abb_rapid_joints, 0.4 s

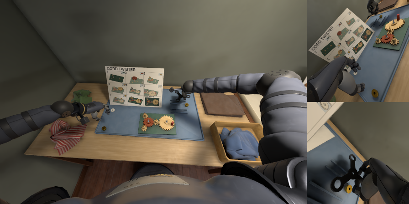R joints 86 43 -120 89 43 -56 79, 599 -302 94, -9 -21 -97, 98 -18 -5, 6, tips 18 32 107, 18 60 108, 6 45 64, -10 42 56, -22 42 52. L joints 66 72 -91 115 67 -35 9, 470 257 145, 0 0 -100, -77 64 0, 42, tips 15 -18 124, 24 -75 126, 6 -75 125, -10 -40 66, -21 -39 60. Torso joints 789. Camera 124 -9 692, 60 -7 -79, -12 -99 0
T_ROB_R: MoveAbsJ [86.1,42.8,-120.3,89.2,43.4,-55.9,78.8], vmax, fine, tool0;
T_ROB_R: g_MoveTo 5.7;
T_ROB_R: Set_thumb [17.6,31.9,106.5];
T_ROB_R: Set_index [18.0,60.3,108.1];
T_ROB_R: Set_middle [6.2,45.0,63.6];
T_ROB_R: Set_ring [-10.5,42.4,56.5];
T_ROB_R: Set_little [-22.0,41.8,51.6];
T_ROB_L: MoveAbsJ [66.4,72.0,-91.0,114.9,67.3,-35.2,9.1], vmax, fine, tool0;
T_ROB_L: g_MoveTo 41.8;
T_ROB_L: Set_thumb [14.9,-18.3,124.3];
T_ROB_L: Set_index [23.9,-75.2,125.8];
T_ROB_L: Set_middle [5.8,-75.0,124.8];
T_ROB_L: Set_ring [-9.8,-40.1,65.9];
T_ROB_L: Set_little [-21.0,-39.4,59.9];
Set_torso [788.9];

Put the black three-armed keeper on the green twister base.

T_ROB_R: MoveAbsJ [84.7,36.8,-120.7,104.2,36.4,-70.6,95.3], vmax, fine, tool0;
T_ROB_R: g_MoveTo 0.0;
T_ROB_R: Set_thumb [18.6,38.9,103.5];
T_ROB_R: Set_index [20.0,51.3,103.1];
T_ROB_R: Set_middle [6.2,44.8,63.4];
T_ROB_R: Set_ring [-10.7,43.2,55.9];
T_ROB_R: Set_little [-21.3,41.0,51.3];
T_ROB_L: MoveAbsJ [66.5,72.1,-91.0,114.9,67.3,-35.2,9.1], vmax, fine, tool0;
T_ROB_L: g_MoveTo 41.5;
T_ROB_L: Set_thumb [15.0,-18.3,124.3];
T_ROB_L: Set_index [23.8,-75.7,125.7];
T_ROB_L: Set_middle [5.8,-75.1,124.8];
T_ROB_L: Set_ring [-9.8,-40.0,65.8];
T_ROB_L: Set_little [-21.3,-39.5,59.8];
